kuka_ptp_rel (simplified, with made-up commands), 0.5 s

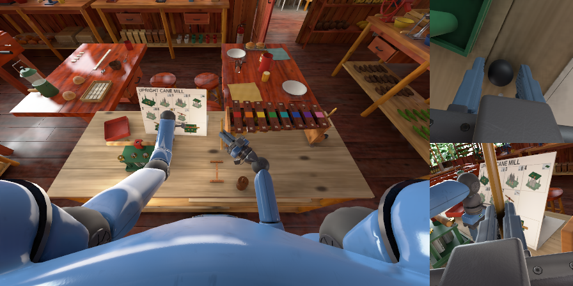R joints -4 -13 116 83 -42 -73, 508 -38 1047, 70 71 9, 72 -69 -7, 10. L joints 3 33 58 -12 -93 101, 611 293 819, -6 20 -98, 97 26 0, 41. Torso joints 692. Base. Head 0 57. Camera 100 0 1604, 54 0 -84, 0 -100 0

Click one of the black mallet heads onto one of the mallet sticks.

R: GRIP(0.3)
L: PTP_REL {A1 -0.03, A2 0.19, A3 -0.52, A4 0.00, A5 0.28, A6 0.14}
L: GRIP(1.5)
